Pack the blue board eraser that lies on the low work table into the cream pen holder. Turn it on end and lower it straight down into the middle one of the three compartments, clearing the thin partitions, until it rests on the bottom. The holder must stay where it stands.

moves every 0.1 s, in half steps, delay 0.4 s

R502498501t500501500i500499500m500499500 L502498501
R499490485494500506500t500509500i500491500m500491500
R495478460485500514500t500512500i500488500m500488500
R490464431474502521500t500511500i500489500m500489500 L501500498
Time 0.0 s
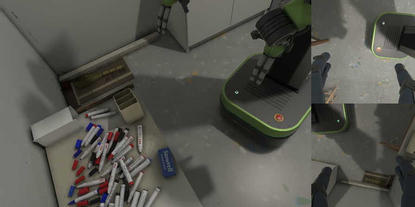C558 R495655441500600500430500429126t500425646i512574647m488574647e556569462 L573667381500600500570500572126t500575645i512426647m488426647e633569388

R486450406466504524500t500510499i500490499m500490499 L499500497
R481440390462508523500t500511500i500489500m500489500 L498500495
R480432381459512520500t500511500i500489500m500489500 L498498495
R478428378460518512500t500511500i500489500m500489500 L498500495
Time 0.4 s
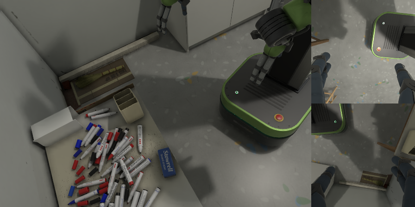C558 R494653437496600496430494429112t500435646i512564647m488564647e557569463 L573667381500600500570500572126t500575645i512426647m488426647e633569388

R478426378460520505500t500509500i500493500m500493500 L496500494
R478424380462522500500t500502500i500498500m500498500 L494500494
R482422382463524496500t500506500i500495500m500495500 L492498491
R481418383465526490500t500518498i500485499m500485499 L492498491
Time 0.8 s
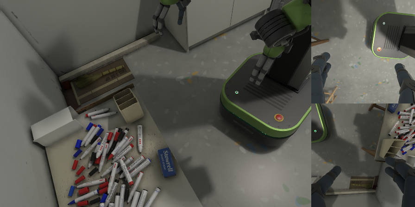C558 R490644419483596476429471436087t500447646i512551647m488551647e561570463 L572667380500600500570500572126t500575645i512426647m488426647e632568388

R483416384467526486500t500507500i500495500m500495500 L492498491
R481414383470526483500t500495500i500503500m500503500 L494498492
R483412384471526479500 L492498491
R482410386474526478500 L492498491
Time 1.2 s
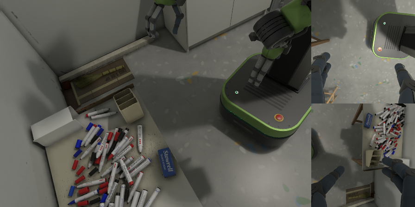C558 R486631399478589460422459453073t500455646i512545647m488545647e558569460 L571668379500600500570500572126t500575645i512426647m488426647e631568387

R483408389474524476500 L492500491
R483406390477522475500 L492500491
R485404391480520472500 L492500491
R486402392483518471500 L492498491
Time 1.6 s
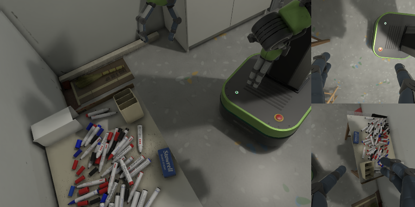C558 R483618380479583449412461472072t500455646i512544647m488544647e551566454 L570667378500600500570500572126t500575645i512426647m488426647e629567386

R486400394484514471500 L494498492
R487396396487508470500 L494498492
R486394398491504471500 L496498494
R487390402493498470500 L496498494
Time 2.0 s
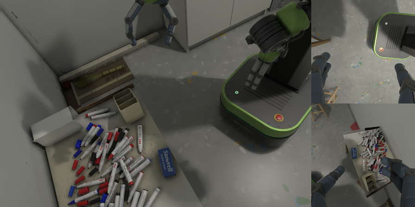C558 R480603361484579441405472488074t500453646i512545647m488545647e542562446 L568668376500600500570500572126t500575645i512426647m488426647e627567386

R486390404497492472500
R488394413498484474500 L499498497
R489402422501480477500 L501500498
R494426445503482484500
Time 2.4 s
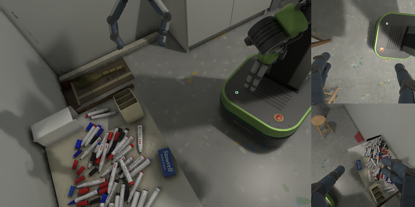C558 R477586344494577436401487494074t500453646i512545647m488545647e531553435 L567667375500600500570500572126t500575645i512426647m488426647e625566385

R500454470503488491500
L502498501
R504492499
hold
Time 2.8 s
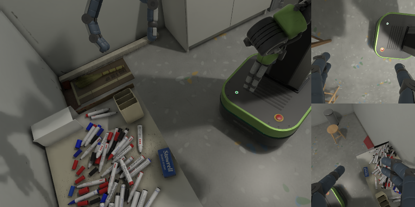C558 R475570330510577436401502486074t500453646i512545647m488545647e518535422 L566668374500600500570500572126t500575645i512426647m488426647e624566384

hold
hold
hold
R506498502
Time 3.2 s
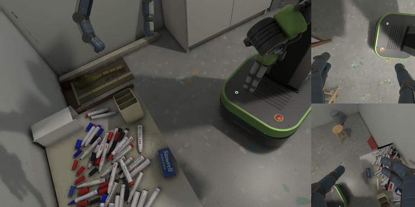C558 R475566327515577438402505483074t500453646i512545647m488545647e514526417 L566667374500600500570500572126t500575645i512426647m488426647e624566384

hold
L504496501
R505496504
hold
hold
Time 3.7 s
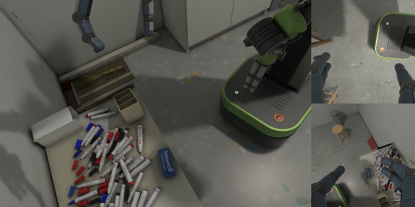C558 R475566327515577438402505483074t500453646i512545647m488545647e514525417 L566668374500600500570500572126t500575645i512426647m488426647e624566384

L502500501
hold
R504502501 L502504501
R504508501e497502497 L502508501e494508498
R504516501e497512497 L502516501e496518499
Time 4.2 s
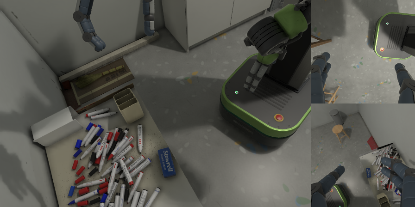C558 R475566327515577438402505483074t500453646i512545647m488545647e514526417 L567667374500600500570500572126t500575645i512426647m488426647e624566384

R504524501e497522497 L502524501e498530499
R504532501e497530497 L502534501e496536499
R504540501e497538497 L502542501e496544499
R504550501e497544497 L502552501e494550498
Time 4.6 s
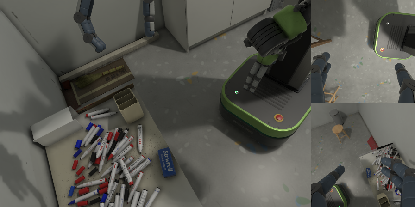C558 R475567327515577438402505483074t500453646i512545647m488545647e514526417 L566668374500600500570500572126t500575645i512426647m488426647e624566384

R504558501e497548497 L502558501e492552497
R502564501e497548497 L502566501e487550495
R502562501e497548497 L502564501e489552496
R503560503e496550499 L502560501e491554497
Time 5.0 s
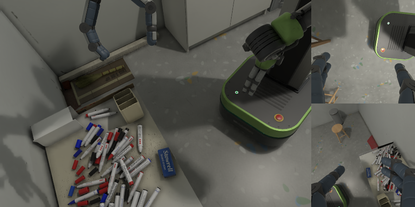C558 R475573327515577438402505483074t500453646i512545647m488545647e514532417 L566674374500600500570500572126t500575645i512426647m488426647e624571384

R503556503e496550499 L500554500e494554498
R504556501e496550499 L500556500e492552497
R504556501e497548497 L500556500e492554497
R504556501e497550497 L502558501e494554498
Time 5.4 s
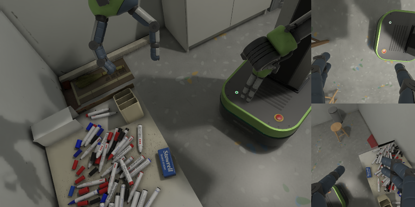C558 R475583327515577438402505483074t500453646i512545647m488545647e514540417 L567685374500600500570500572126t500575645i512426647m488426647e623580384

R504552501e497550497 L502554501e498556499
R504552501e497550497 L502554501e498556499
R504554501e497550497 L502556501e496556499
R504554501e497550497 L502554501e498556499
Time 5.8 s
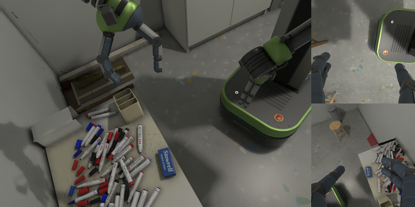C558 R475593327515577438402505483074t500453646i512545647m488545647e514550417 L566694374500600500570500572126t500575645i512426647m488426647e623589384

R504556501e496550499 L502556501e496556499
R502554501e496550499 L502554501e498556499
R503556503e496552499 L502558501e494556498
R503554503e496552499 L502556501e496556499
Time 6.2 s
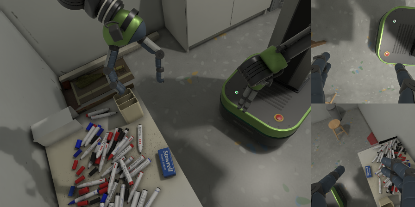C558 R475602327515577438402505483074t500453646i512545647m488545647e514559417 L566703374500600500570500572126t500575645i512426647m488426647e623598384

R503554503e496552499 L502554501e496556499
R504556501e497550497 L502556501e496554499
R504554501e497550497 L502554501e496554499
R504552501e497548497 L502554501e496554499
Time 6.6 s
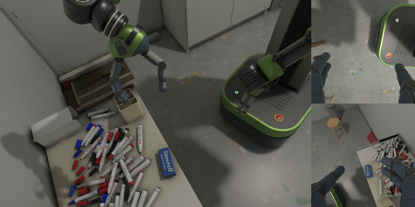C558 R475611327515577438402505483074t500453646i512545647m488545647e514568417 L566713374500600500570500572126t500575645i512426647m488426647e623608384

R502550501e497548497 L502552501e496554499
R502550501e497548497 L502552501e498554499
R502554501e497550497 L502554501e496554499
R504556501e496550499 L500556500e494554498
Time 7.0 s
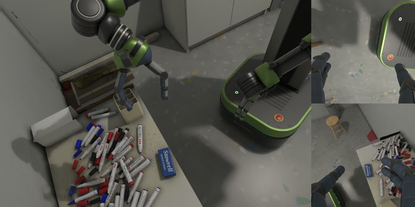C558 R475621327515577438402505483074t500453646i512545647m488545647e514577417 L567722374500600500570500572126t500575645i512426647m488426647e623617384

R504554501e498552499 L500554500e496554499
R504554501e498552499 L500554500e496554499
R504554501e496550499 L502554501e496554499
R504554501e496550499 L502556501e496554499
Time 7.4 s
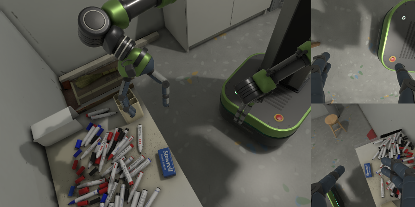C558 R475629327515577438402505483074t500453646i512545647m488545647e514586417 L567731374500600500570500572126t500575645i512426647m488426647e623626384

R502552501e496550499 L502554501e498556499
R502554501e496552499 L502556501e498556499
R501554503e496552499 L502556501e498556499
R503554503e498552499 L502556501e496556499
